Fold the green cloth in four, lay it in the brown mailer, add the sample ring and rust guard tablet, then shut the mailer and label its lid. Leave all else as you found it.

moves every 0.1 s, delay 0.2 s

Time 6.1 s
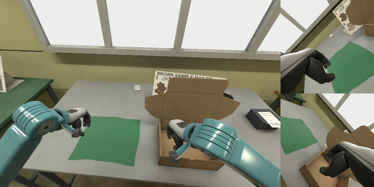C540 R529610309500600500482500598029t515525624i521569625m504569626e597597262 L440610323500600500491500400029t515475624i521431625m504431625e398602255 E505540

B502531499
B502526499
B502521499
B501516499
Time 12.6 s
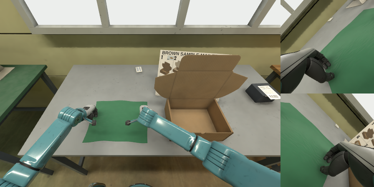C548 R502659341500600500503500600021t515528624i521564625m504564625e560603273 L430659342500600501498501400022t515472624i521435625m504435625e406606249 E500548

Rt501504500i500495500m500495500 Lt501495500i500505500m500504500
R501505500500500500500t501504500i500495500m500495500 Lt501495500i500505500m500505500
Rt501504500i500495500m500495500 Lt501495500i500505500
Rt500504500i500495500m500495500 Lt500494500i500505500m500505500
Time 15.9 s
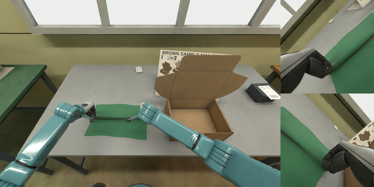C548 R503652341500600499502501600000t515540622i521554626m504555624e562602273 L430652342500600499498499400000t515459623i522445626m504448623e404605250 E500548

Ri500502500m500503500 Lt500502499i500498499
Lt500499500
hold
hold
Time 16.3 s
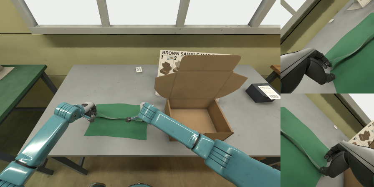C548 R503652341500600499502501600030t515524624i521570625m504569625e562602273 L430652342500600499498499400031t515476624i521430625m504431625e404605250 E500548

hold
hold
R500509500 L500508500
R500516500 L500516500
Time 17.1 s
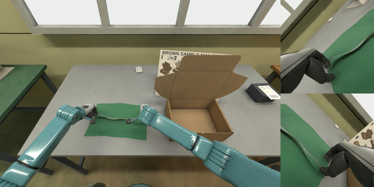C548 R503657341500600499502501600030t515524624i522569625m504569625e561603272 L430657342500600499498499400030t515475624i521431625m504431625e405606249 E500548

Li500500501
R502508500t502501500
Rt503501500 Lt501499500
hold
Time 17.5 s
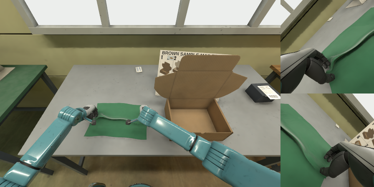C548 R502658342500600499502501600029t513524624i522569625m504569625e560603273 L430659342500600500498500400030t514476624i521431625m504431625e406606250 E500548

hold
Rt502504500i500495500m500495500 Lt501495500i501505500m500504500
R502507500
R502506500i500495500 L500506499i500505500m500505500
R502505500t501504500i500495500m500495500 L499506499499500500500t500496500i500505500m500505500
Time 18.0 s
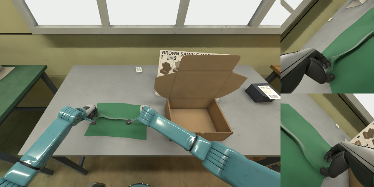C548 R502658342500600499502501600027t513525624i522567625m504566625e560603273 L430659343500600500498500400025t515474624i521434625m504433625e406606250 E500548

Ri500495500 L499505499t500496500i500504500m500505500
Rt501503500i500495500m500495500 Lt500496500i500504500m500505500
Rt501504500i500495500m500495500 Lt500496500i500504500m500505500
Ri500495500m500495500 Lt500496500i500504500m500505500
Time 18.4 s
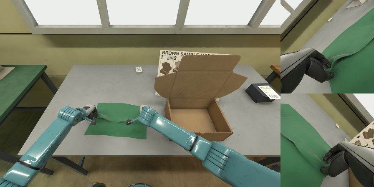C548 R502658341500600499502501600018t514528624i522561625m504561625e560603273 L430659342500600500498500400015t515470624i521440625m504439625e406606250 E500548

Rt501504501i500494500m500495500 Lt500496500i500504500m500505500
Rt501504501i500494500m500495500 L500506499t500495500i500505500m500505500
Rt501505500i500494499m500495500 Lt500495500i500505500m500505500
Rt501507500i500494499m500495500 Lt500495500i500505500m500505500
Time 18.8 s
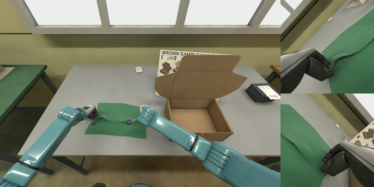C548 R502658341500600499502501600009t514530624i522555626m504555625e560603272 L430659342500600500498500400006t515466624i521444625m504445625e406606250 E500548

Rt501507500i500495499m500495500 Lt500495500i500505500m500506500
R502505500t501507498i499497499m500497499 L499506499t500498499i500502499m500502499
Rt503521493i498488495m500492496 Lt502484495i499511496m501506497
Rt504533485i497480490m501487493 L500506499t503471488i497519491m501510494
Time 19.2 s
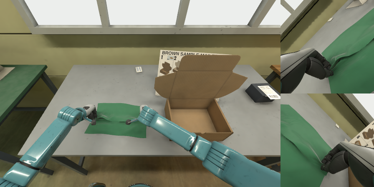C548 R502658342500600499502501600001t514534625i522549625m504551626e560603273 L430658342500600500498500400001t515464625i522447626m504449627e406606250 E500548

Rt505537483i497479489m501486493 L500505498t505462482i497524488m501513493
hold
hold
hold
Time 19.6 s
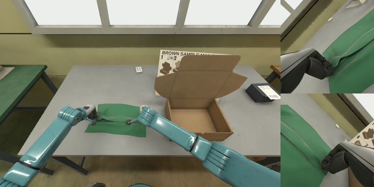C548 R502658341500600499502501600000t514536624i521547624m505547625e560603272 L430658342500600500498500400000t515463625i522449626m504450626e406606250 E500548

hold
R501491500 L499491499
R501480500501500499500 L498479499
R500481501i497479488 L499480501
R500491500 L500491500
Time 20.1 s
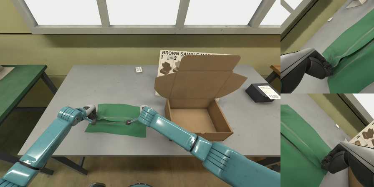C548 R503657341500600499502501600000t514537624i521547625m506548625e561603272 L430657342500600499498499400000t514463625i521449626m504450626e405606249 E500548

hold
hold
hold
hold
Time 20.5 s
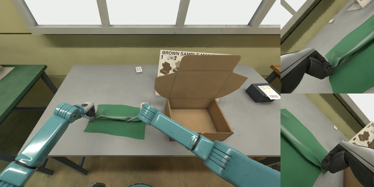C548 R503652341501600500502500600000t514537624i521547625m506548626e561603272 L430652342500600499498499400000t514463625i521449626m504450626e404605249 E500548

Rt504528487i498484492m499492495 Lt504470487i498519491m501509495
R500501500t502510496i500503500m499506499 Lt502489495i500501499m500496498
Rt501492500i500516501m499515500 Lt501508499i500487500m500484500
Rt502487500i500520500m501519500 Lt501513500i500483501m500487500
Rt501483501i500519499m500516500 Lt501516500i500480499m500485500
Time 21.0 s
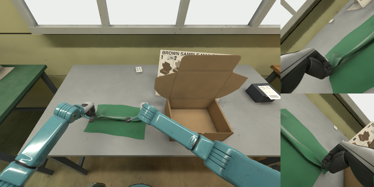C548 R503652341501600500502500600000t514538624i521551625m504551625e561603272 L430652342500600499498499400000t515462624i521447626m504446625e404605249 E500548

Rt500491501i500510500m500509500 Lt500509501i500491499m500493500
Rt500497500i500503500m500503500 Li500498499
Li500502500
Rt500501500i500499500 Lt500499500
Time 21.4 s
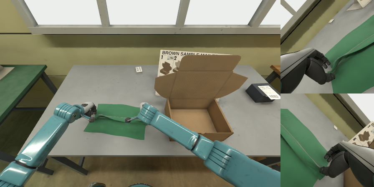C548 R503652341501600500502500600030t515524624i521570625m504569625e561603272 L430652342500600499498499400031t515476624i521429625m504431625e404605249 E500548

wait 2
R500508500 L500508500
R500516500 L500516500
R500518500 L500518499
R500514500 L500514499
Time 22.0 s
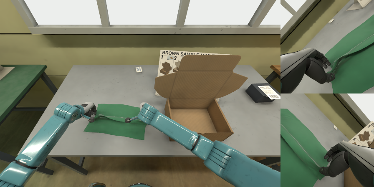C548 R503653341501600500502500600029t515525625i521569625m504569625e561603272 L430653342500600499498499400030t515475625i521431625m504431625e404605249 E500548

R500510500 L500510500
R501509499 L500507500
L500507500
R502509500t502499500
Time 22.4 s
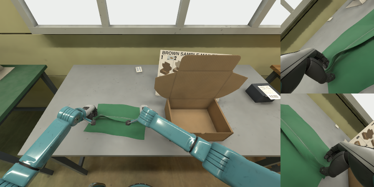C548 R502658342500600501502499600029t514525624i521569625m504569625e560603272 L430659342500600500498500400029t515476625i521432625m504431625e406606249 E500548

hold
L500507499
Li500498500
Rt502503501i500496500m500496500 Lt500495500i500504500m500505500
